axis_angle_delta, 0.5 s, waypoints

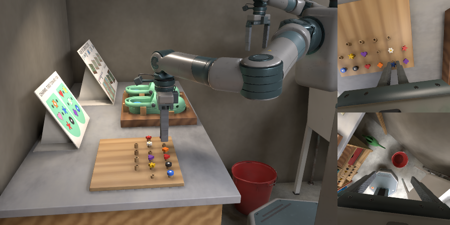R 507 -124 248, 0 0 -100, 0 -100 0, 128. L 234 678 48, 0 1 -100, 86 -52 0, 18. Base. Camera -581 1276 501, 75 -57 -34, -60 -80 0

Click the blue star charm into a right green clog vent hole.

right position: 0.0 0.0 0.0; rotation: 0.88 0.47 -0.05 0.1
left position: 14.4 -11.6 8.5; rotation: 0.85 0.52 -0.03 13.5; gripper: 0.0
base: 0.0 0.0 0.0
